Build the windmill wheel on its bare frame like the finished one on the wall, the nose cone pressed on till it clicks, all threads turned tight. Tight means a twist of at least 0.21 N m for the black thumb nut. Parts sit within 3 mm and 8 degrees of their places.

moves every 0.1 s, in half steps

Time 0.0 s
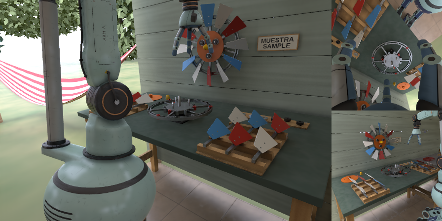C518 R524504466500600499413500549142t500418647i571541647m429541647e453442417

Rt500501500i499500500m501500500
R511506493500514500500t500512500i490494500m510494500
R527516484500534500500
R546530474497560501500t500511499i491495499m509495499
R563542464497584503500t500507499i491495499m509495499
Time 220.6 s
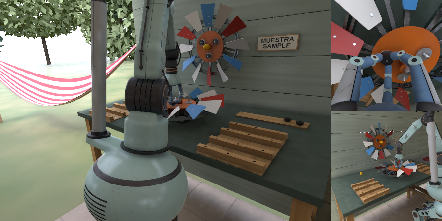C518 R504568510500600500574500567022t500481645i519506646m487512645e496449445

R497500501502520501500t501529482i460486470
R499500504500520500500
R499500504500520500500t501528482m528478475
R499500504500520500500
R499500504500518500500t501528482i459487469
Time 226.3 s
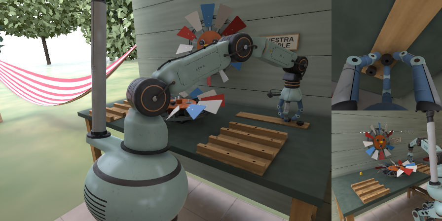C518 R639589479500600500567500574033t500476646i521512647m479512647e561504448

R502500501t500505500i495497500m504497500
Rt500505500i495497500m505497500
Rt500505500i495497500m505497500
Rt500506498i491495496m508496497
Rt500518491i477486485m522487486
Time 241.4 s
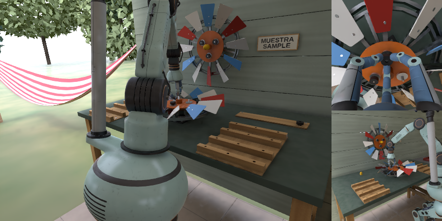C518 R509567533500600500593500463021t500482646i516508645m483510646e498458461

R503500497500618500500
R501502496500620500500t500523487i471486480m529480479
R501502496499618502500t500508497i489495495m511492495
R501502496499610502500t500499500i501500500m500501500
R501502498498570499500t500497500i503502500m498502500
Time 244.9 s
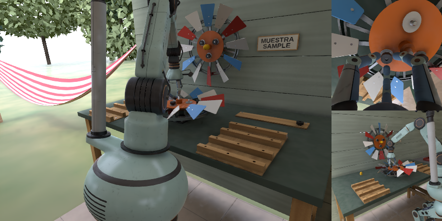C518 R509565533500600500438500422033t500475646i521513646m478512647e498457460

R500508500502430501500
R500510500t500505500i496498500m505497500
R500508500i496497500m502499500
Rt500499500i496497500m500500499
Rt500501500i499499500m503499499
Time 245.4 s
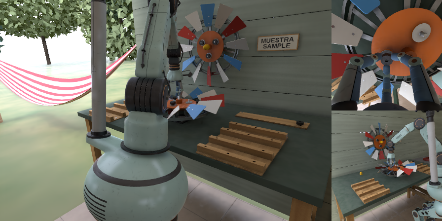C518 R509567533500600500465500406026t500478647i517510647m481511647e498458460

R500502500500508500500t500514494i485492492m517490491
R500502500500550500500t500526487i472484480m531482480
R500502500498594499500t500528483i468482475m534481475
R501502498498614499500t500524486i471484479m529483479
R503502499499618502500t500526484i468482475m532482476
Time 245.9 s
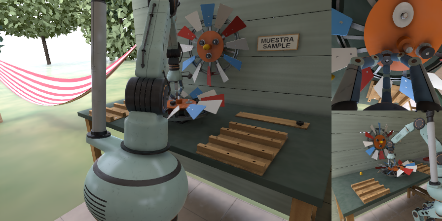C518 R509567533500600500413500450022t500482646i516510646m483509646e498458461

R501500498499622502500t500528483i466480472m535480473
R501500498500620500500t500529481i465479469m537480470
R501500498500618500500
R500500500499618502500
R500500500499618502500t500529482
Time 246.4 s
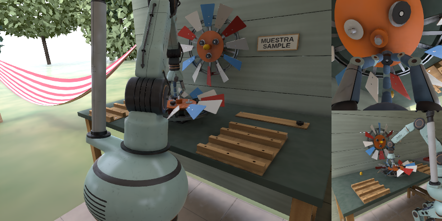C518 R509567533500600500418500557021t500482645i516510646m484509646e498458461

R500500500497620501500
R500500500498620499500
R500500500500620500500
R500500500500618500500
R500500500499620502500
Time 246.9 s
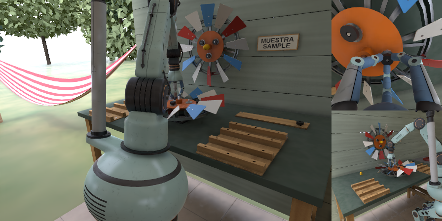C518 R509567533500600500504500600021t500482645i517509646m484510646e498458461

R500500500499620502500
R502500501500618500500
R502500501500618500500i463480469m535480471
R502500501500620500500
R502500501499620502500
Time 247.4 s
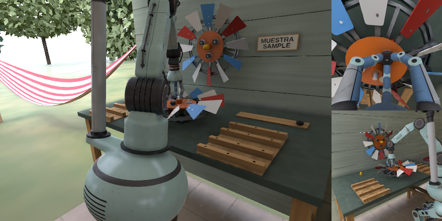C518 R509567533500600500596500529021t500482646i517509646m484509646e498458461

R502500501499620502500
R502500501500620500500
R502500501500618500500
R504500501500620500500
R504500500500620500500t500523487i470484478m528484480
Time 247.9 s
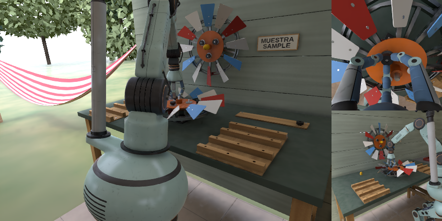C518 R508567533500600500568500426021t500482646i517509646m484509646e498458461

R503500499500618500500t500508497i489494495m511494495
R503500499499612502500t500499500i501500500m500501500
R503500499500568500500t500497500i503502500m498502500
R503502499500524500500t500497499i504502500m497502500
hold
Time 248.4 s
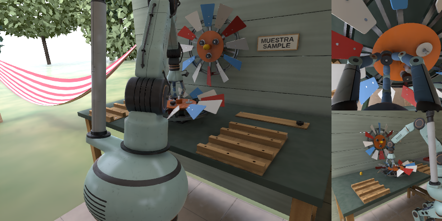C518 R509567533500600500509500400029t500477646i520511646m481511646e498458461

Ri502501500
R500498500500492500500
R500492500500450500500
R500488500501406498500
R500490500501384498500i500501500
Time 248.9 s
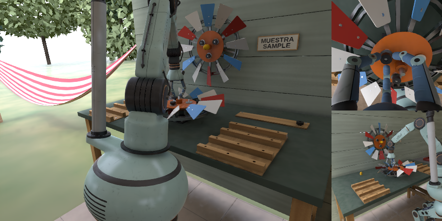C518 R509566533500600500554500416031t500477645i521511646m480511646e498457460

R500496500500382500500t500499501m499501500
R500500500500380500500t500498501i501501500
R500502500501380498500
R500500500501380498500m499501500
R500500500500382500500
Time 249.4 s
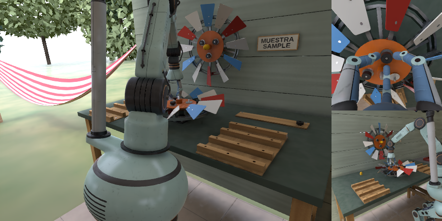C518 R509566533500600500600500501033t500475646i522512646m479512646e498457460

R500500500500382500500
R500500500500382500500
R500500500500380500500
R500500500500382500500
R500500500500382500500
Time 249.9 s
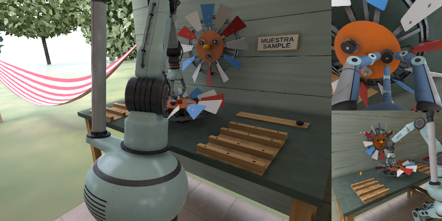C518 R509566533500600500532500595034t500475646i522512646m478513646e498457460

R500500500501382498500
R500500500501382498500
R500500500500380500500
R500500500500380500500
R500500500500380500500
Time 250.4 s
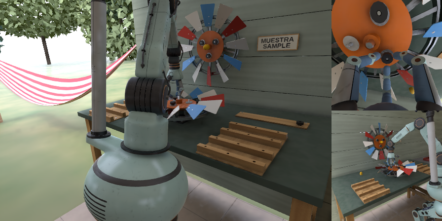C518 R509566533500600500429500570034t500475646i522512646m478513646e498457460

R500500500500382500500
R500500500501380498500
R500500500503382499500
R500500500500382500500
R500500500500380500500
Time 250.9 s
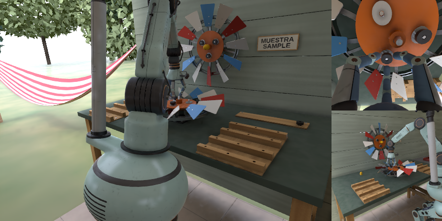C518 R509566533500600500406500467034t500475646i522512646m478513646e498457460

R500500500501378498500
R500500500501380498500
R500502500500390500500t500504500i497498500m503498500
R500508500500430500500i498498501
R500512500502474501500t500505500m503498500
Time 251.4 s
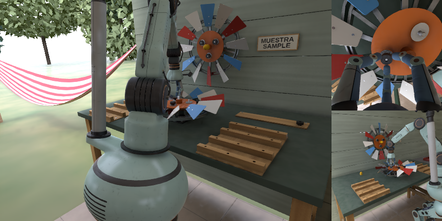C518 R509567533500600500465500406028t500478646i519511646m481511646e498458460

R500508500t500504500i496498500m504498500
R500502500500500500500t500499500i496498500m504498500
Rt500501500i499500500m500499500
R500502500500508500500t500512494i485491492m514491492
R502502501500550500500t500525487i472484480m527484481
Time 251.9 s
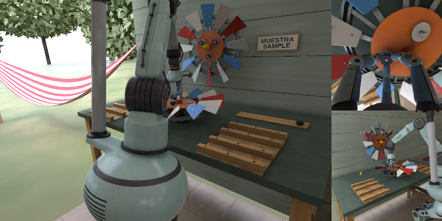C518 R509567533500600500459500409023t500480646i517510646m483511646e498458461

R502502501500596500500t500532480i464479469m536479470
R500500500500616500500t500530481i465479471
R500500500499618502500m534477471
R500500500499618502500m533477472
R500498500499620502500t500529482
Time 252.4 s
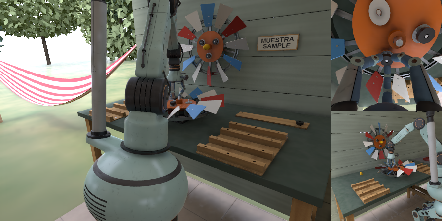C518 R509568533500600500400500493021t500482645i516510645m485511645e498458461

R500498500500620500500
R502500501498620499500
R502500501499618502500
R502498501499618502500
R502498501499620502500
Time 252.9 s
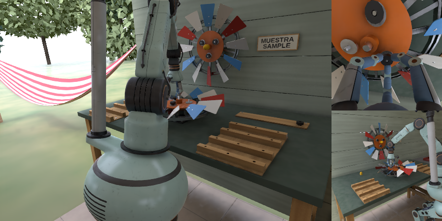C518 R509568533500600500451500587021t500482645i516510646m485512645e498458461

R502500501500618500500
R502500501500618500500m532476472
R502498501500620500500
R503498499499620502500
R503500499500618500500
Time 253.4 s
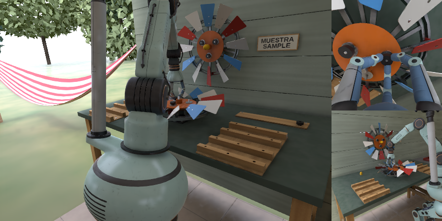C518 R509568533500600500557500582021t500482645i516510646m485511645e498458461

R503500499500618500500
R503498499500620500500i465479471m531475473
R503500499500620500500
R503500499500620500500
R501500498500618500500
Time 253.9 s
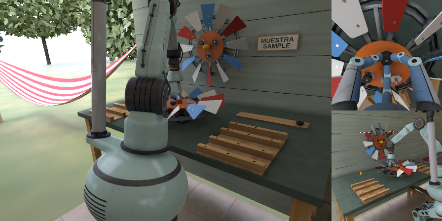C518 R509568533500600500599500485021t500481646i516509645m484510645e498458461

R501500498500620500500
R501500498500620500500
R501500498500618500500t500523487i473483480m526482481
R501500498500620500500t500508496i490494495m509493495
R500500500500610500500t500499500i501500500m499500500
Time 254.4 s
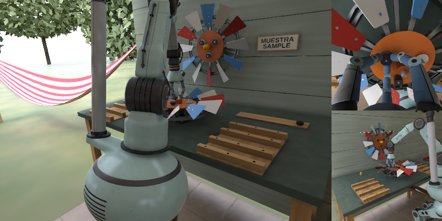C518 R509568533500600500540500408022t500480646i516509646m484510645e498458461

R500500500500572500500t500497500i502502500m498502500
Rt500497500i503502500m498502500
R500500500500504500500
Ri501501500m499500500
R500498500500492500500
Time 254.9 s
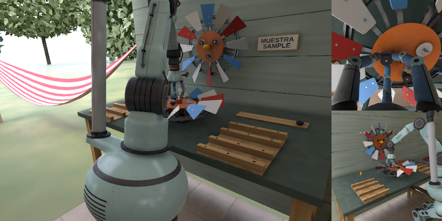C518 R509568533500600500509500400029t500477646i519511646m481513646e498458461

R500494500500450500500t500499500i501501500m498500500
R500490500500406500500i502501501m498500501
R500494500500386500500t500498501m498500501
R500498500500380500500m498500501
R502500501500380500500i501501500
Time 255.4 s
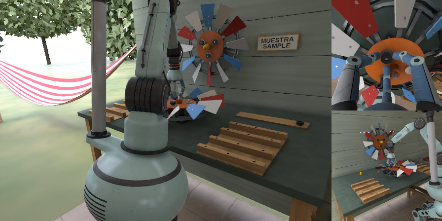C518 R509566533500600500585500447033t500475647i521512647m479512647e498458460

R502500501500382500500
R500500500503380499500
R500500500503382499500
R500500500500380500500m499502500
R500500500500382500500m499501500
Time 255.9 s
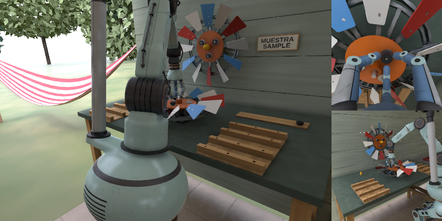C518 R509566533500600500585500553034t500475647i522513647m478513647e498458460

R500500500500382500500
R500500500501382498500
R500500500501380498500
R500500500500382500500
R500500500500384500500
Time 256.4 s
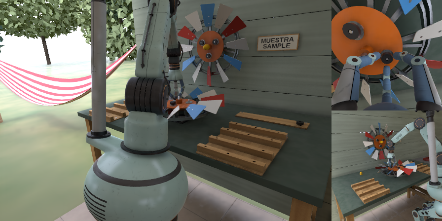C518 R509566533500600500490500599035t500475647i522513647m478513647e498458460

R500500500501384498500
R500500500501380498500
R500500500500380500500
R500500500500382500500
R500500500501382498500
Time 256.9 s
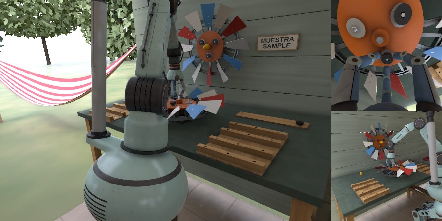C518 R509566533500600500406500533035t500475647i522513647m478513647e498458460

R500500500501384498500
R500500500500382500500
R500500500500380500500
R500500500501382498500
R500500500501382498500
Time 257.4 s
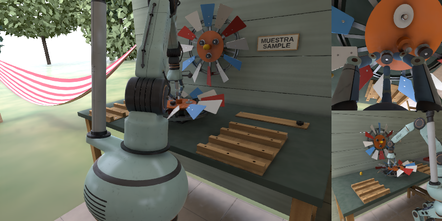C518 R509566533500600500428500431034t500475647i520514646m478513647e498458460

R500502500500390500500t500506500i497497500m504497500
R503508499500430500500i498497501
R500510500t500506500i497497500m504497500
R500508500502496501500t500506500i496497500m505498500
Rt500500499i498499500m501500500
